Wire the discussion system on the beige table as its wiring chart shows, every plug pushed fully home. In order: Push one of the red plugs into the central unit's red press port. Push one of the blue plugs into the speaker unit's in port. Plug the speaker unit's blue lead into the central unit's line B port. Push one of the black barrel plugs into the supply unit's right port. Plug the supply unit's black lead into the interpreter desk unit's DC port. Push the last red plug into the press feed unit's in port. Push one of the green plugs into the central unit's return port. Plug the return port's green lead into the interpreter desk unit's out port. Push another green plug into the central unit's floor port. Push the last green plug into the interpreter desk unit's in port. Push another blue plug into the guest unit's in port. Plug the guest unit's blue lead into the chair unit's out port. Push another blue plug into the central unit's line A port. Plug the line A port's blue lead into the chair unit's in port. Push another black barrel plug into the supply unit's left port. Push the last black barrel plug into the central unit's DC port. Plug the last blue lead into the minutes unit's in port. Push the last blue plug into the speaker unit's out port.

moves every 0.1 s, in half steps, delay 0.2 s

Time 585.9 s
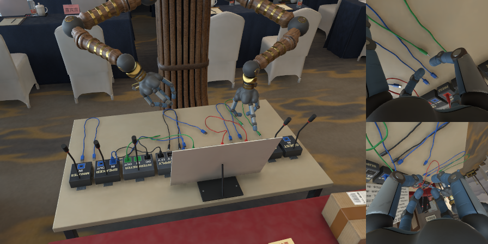C536 R484684552568573508566434537038t500471679i529500679m500529679r471500679e358617616 L584720568500600500598500521024t500522663i646500657m500478663r354500657e656619637

R537496537482476478500
R538496535482478478500
R538494535481478480500e516554518
R538494535479478478500e518552519
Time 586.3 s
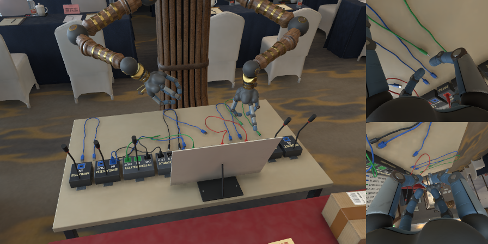C536 R491683559576564512548432555038t500471679i529500679m500529679r471500679e360627620 L584720568500600500598500521024t500522663i646500657m500478663r354500657e656619637

R538496535480480477500e521556522
R535496533482484478500
R522496520487490487500
hold
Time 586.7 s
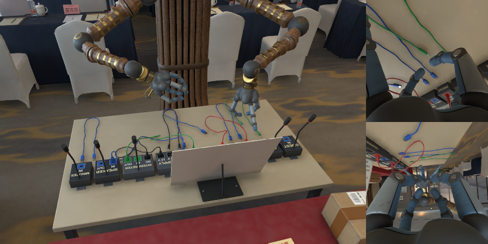C536 R500682566584552516527435572038t500471679i529500679m500529679r471500679e363639625 L584720568500600500598500521024t500522663i646500657m500478663r354500657e656619637

hold
hold
hold
hold
R498500503
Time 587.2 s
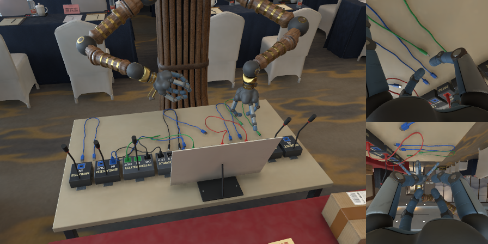C536 R503681569586548517520438576038t500471679i529500679m500529679r471500679e365643627 L584720568500600500598500521024t500522663i646500657m500478663r354500657e656619637

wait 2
R500498503
hold
L502504501
L500530503
L498556506
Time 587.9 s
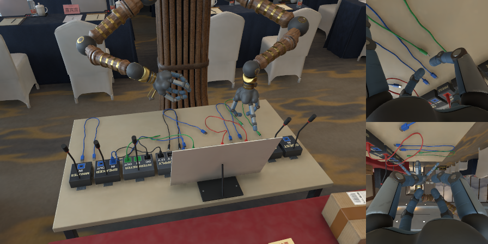C536 R502681569586548517520438576038t500471679i529500679m500529679r471500679e365643628 L584720568500600500598500521024t500522663i646500657m500478663r354500657e656619637

L497562508500498500500
L498552503e485526496
L498542503e488518496
L499532504
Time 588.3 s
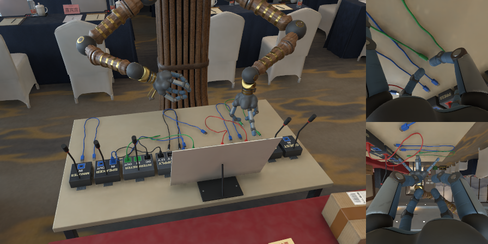C536 R503681569586548517520438576038t500471679i529500679m500529679r471500679e365643628 L583732569500600501597500522024t500522663i646500657m500478663r354500657e653626637

L499518504
hold
hold
Lt500498500m500502500
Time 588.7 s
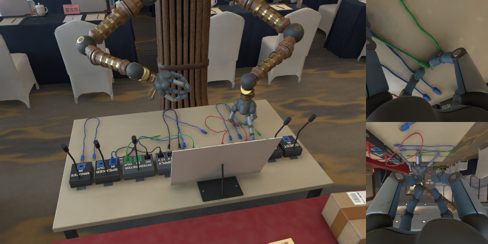C536 R502681569586548517520438576038t500471679i529500679m500529679r471500679e365643628 L583738569500600500597500522023t500521663i646500657m500478663r354500657e652628637

Lt500495500m500505500
hold
Lt500495500m500505500
Lt500495500m500505500
Lt500495500m500505500
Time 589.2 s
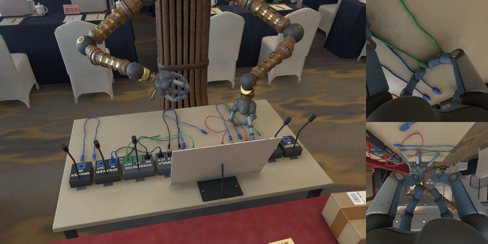C536 R502681569586548517520438576038t500471679i529500679m500529679r471500679e365643628 L583738569500600500597500522014t500517663i646500657m500483663r354500657e652628638

Lt500500501m500502500
Lt500495495i497500503m500509493r503500503
Lt500489490i493500506m500518485r507500506
Lt500484486i492500506m500524478r507500506
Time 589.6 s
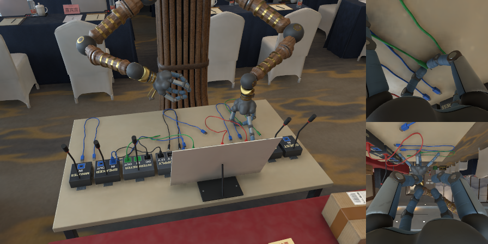C536 R502681569586548517520438576038t500471679i529500679m500529679r471500679e365643628 L583737569500600500597500522008t500513663i646500657m500486663r354500657e652628638

L500496503i492500506m500522480r508500506
L500482503t500485488i492500506m500522481r508500506
L502466501i492500506r508500506
L500450500i492500505r508500505
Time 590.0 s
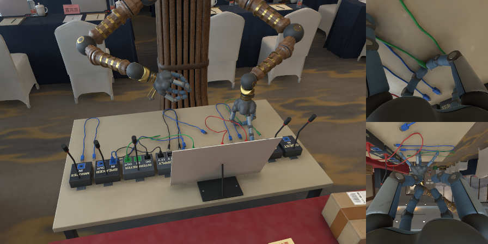C536 R502681569586548517520438576038t500471679i529500679m500529679r471500679e365643628 L583737569500600500597500522004t500511661i637500664m500488661r362500665e653628638

L499436502i492500505r508500505
L500420503i492500505r508500505e515456494
L500412503i492500505r508500505e517452495
L498418503500498500500i492500504e514456496
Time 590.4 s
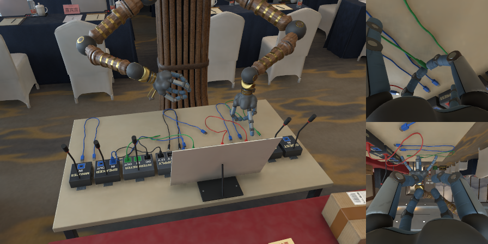C536 R502681569586548517520438576038t500471679i529500679m500529679r471500679e365643628 L583725569500600500597500522004t500511661i627500671m500488661r372500671e656620638

L493432505500494503500
L491450505501484508500
L488466509500472513500i497500501
L487480513500468513500
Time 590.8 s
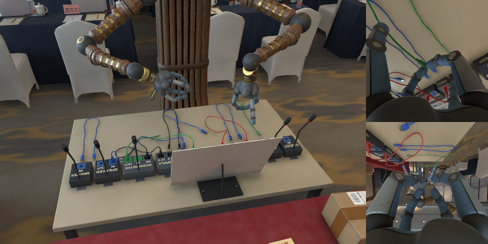C536 R502681569586548517520438576038t500471679i529500679m500529679r471500679e365643628 L583709570500600499597500524004t500511661i619500676m500488661r379500675e658614638

L486486512500468513500
L483490512502468514500
L484490510502468514500
L483490512502468514500e505524527
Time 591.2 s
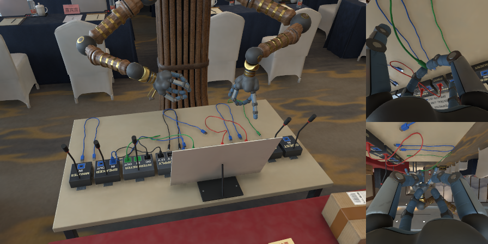C536 R503681569586548517520438576038t500471679i529500679m500529679r471500679e365643628 L579704572489599498587510549004t500511661i616500677m500488661r379500676e661619645

L484490513503468515500e505522527
L483490512503468515500
L483488512504468514500
L483488512506470515500
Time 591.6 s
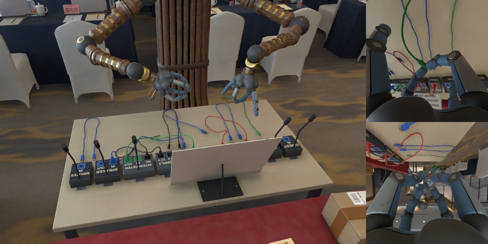C536 R502681569586548517520438576038t500471679i529500679m500529679r471500679e365643628 L575702574479598496570518569004t500511661i616500677m500488661r379500676e662624652

L484490513506470515500
L486490512506470515500
L486490512508470516500
L483490512508470516500
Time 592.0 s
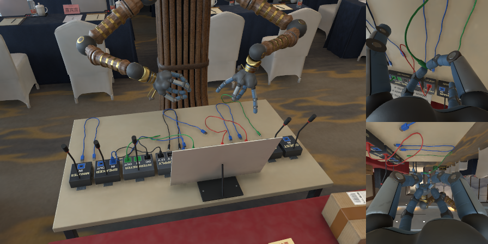C536 R503681569586548517520438576038t500471679i529500679m500529679r471500679e365643628 L571699576470595494549521585004t500511661i616500677m501488661r379500676e662631658

L483490512509470515500e495524522
L483490512510470516500e495520519
R505500504501500498500 L483490512510472516500e494526523
R533504510503500490500 L483490512510472516500
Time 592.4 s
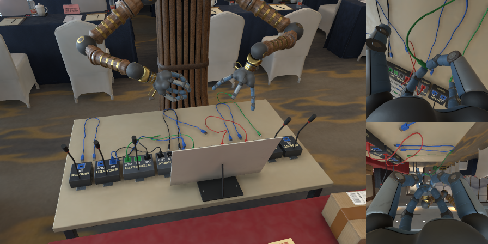C536 R503681569586548517520438576038t500471679i529500679m500529679r471500679e365643627 L567697578461592492525519595004t500511661i616500677m501488661r379500676e662637664

R564508520503500480500e542560508 L484488513512472517500
R575510524504500475500e553568511 L484488513513472516500
R575512524504500475500e556570516 L486490512513472516500
R575512524504500475500e560572517 L483490512515472517500
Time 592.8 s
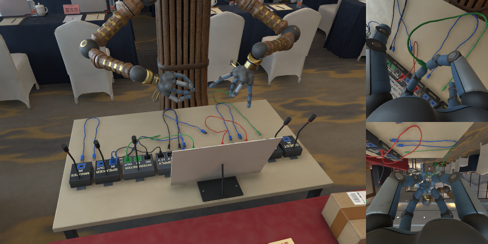C536 R512682571590539518513435575038t500471679i529500679m500529679r471500679e372654629 L563695581452587491501512599004t500511661i616500677m501488661r379500676e660643671

R575510524504502475500e565570521 L484490510513476516500
R574512523504502475500e568566523 L489494507507486511500
R568512523505500478500
R542506515503500487500 Lm498522481
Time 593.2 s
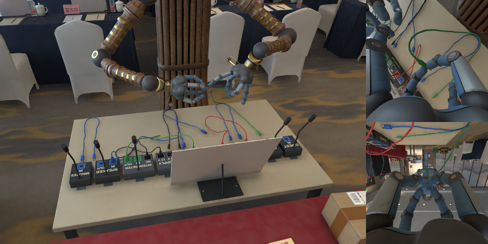C536 R529685576596520519500431572038t500471679i529500679m500529679r471500679e386669634 L559693583444582489481501598004t500511661i616500677m501488661r379500676e658648676

R513500506
hold
hold
hold
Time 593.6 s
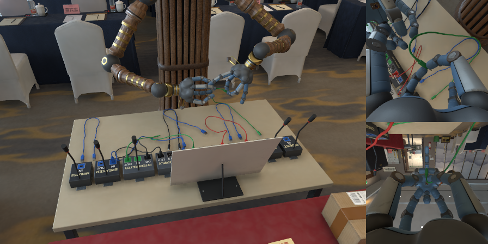C536 R537686578597512520494430571038t500471679i529500679m500529679r471500679e392674636 L559693583444582489481500598004t500511661i616500677m500488661r379500676e657648676

hold
hold
L498500503
hold
hold
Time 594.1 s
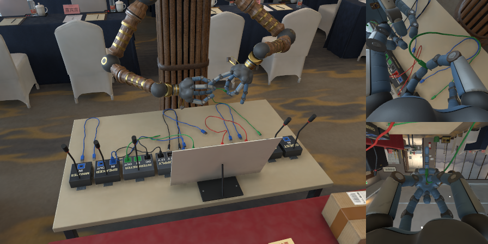C536 R537686578597512520494430571038t500471679i529500679m500529679r471500679e392674636 L559693583444582489481500598004t500511661i616500677m500488661r379500676e657648676

hold
R506500499490494497500t500495500i505500500m500505500r495500500 L499498502
R512500497480486497500
R518500496477482497500
R518498496475484496500
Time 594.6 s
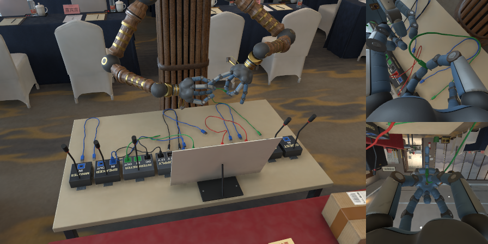C536 R538686578597512522491434574043t500468679i531500679m500531679r469500678e395674633 L559693583444582489481500598004t500511661i616500677m500488661r379500676e657648676

R520500500477484494500e529498464
R525500504481486495500e529496464
R528502507490492497500e524500476 L499498502
R530504511496498499500
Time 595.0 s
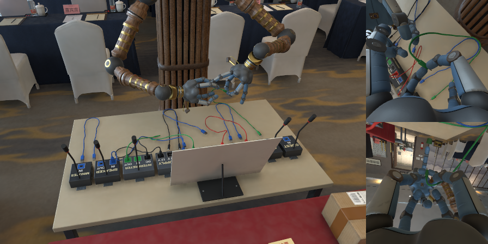C536 R542686578594514533479448583048t500466679i534500679m500534679r466500679e401674625 L559693583444582489481500598004t500511661i616500677m500488661r379500676e657648676

R532504515
R532502515t500503500i498500500m500497500r502500500
R526504513t500505500i495500500m500495500r504500500
R518504506r504500500
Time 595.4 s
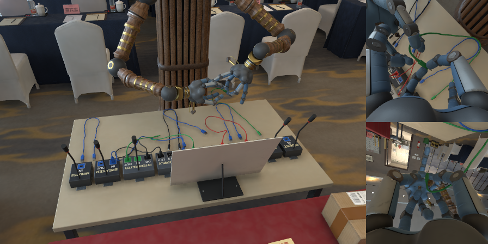C536 R549687580593514535476451584048t500466679i534500679m500534679r466500679e405675623 L559693583444582489481500598004t500511661i616500677m500488661r379500676e657648676

R513504506t500503499i496500499m500495498r504500499
R511502506t500508497i489500495m500488495r511500495e506500492
R505500504t500501499i498500499m500498499r502500499
Rt500503499i495500498m500495498r504500498
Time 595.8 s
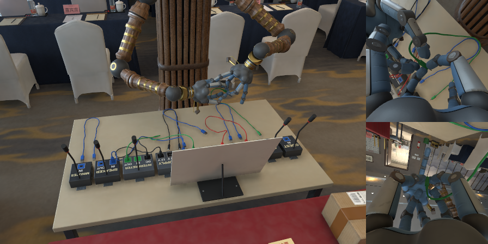C536 R554688581593514534476451584036t500472678i529500678m500528678r471500678e407676623 L559693583444582489481500598004t500511661i616500677m500488661r379500676e657648676

Rt500496502i505500503m500506503r495500503
Rt500502502i500500503m500499503r500500503
Rt500508501i494500502m500494502r506500502
Rt500511500i489500500m500489500r511500500
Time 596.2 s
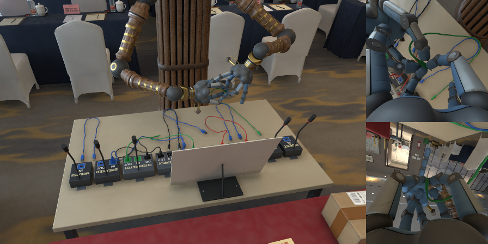C536 R554688581593514534476451584033t500473679i526500678m500526678r473500678e407676623 L559693583444582489481500598004t500511661i616500677m500488661r379500676e657648676

Rt500512500i488500500m500489500r513500500
Rt500506500i494500500m500494500r505500500
Rt500504500i495500500m500496500r505500500
Rt500503497i495500496m500494496r505500496
